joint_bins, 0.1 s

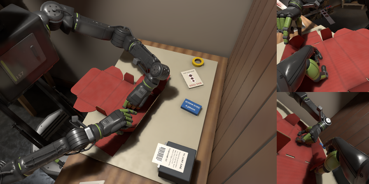R joints 54 29 -65 96 76 -28 -29, 514 66 77, 33 48 -81, 19 81 55, 57, tips 14 -3 124, 15 96 126, 6 43 74, -10 40 66, -22 39 60. L joints 53 37 -49 74 102 -98 -52, 432 187 11, -42 0 -91, 1 100 0, 13, tips 17 -27 106, 17 -67 108, 6 -43 75, -10 -40 66, -22 -39 60. Torso joints 355. Base. Camera 809 -256 895, -34 47 -81, 84 54 -3

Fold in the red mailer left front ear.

122 123 133 133 101 123 151 152 128 128 128 128 128 128 128 128 128 128 128 128 128 128 128 128 128 128 128 128 128 128 35 128 128 129 128 128 128 128 128 128 128 128 128 128 128 128 128 128 128 128
